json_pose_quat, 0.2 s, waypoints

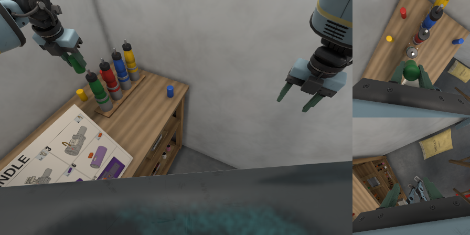R 416 -382 272, 0 0 -100, -62 -78 0, 62. L 631 303 293, 21 -4 -98, -21 -98 -1, 34. Base. Head -4 54. Camera 107 -5 657, 59 -4 -81, -7 -100 0
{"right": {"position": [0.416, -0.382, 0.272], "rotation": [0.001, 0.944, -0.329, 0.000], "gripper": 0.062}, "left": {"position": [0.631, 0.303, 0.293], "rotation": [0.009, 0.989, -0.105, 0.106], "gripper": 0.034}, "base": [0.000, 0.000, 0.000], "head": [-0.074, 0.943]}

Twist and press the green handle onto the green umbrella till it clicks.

{"left": {"position": [0.642, 0.300, 0.290], "gripper": 0.000}}
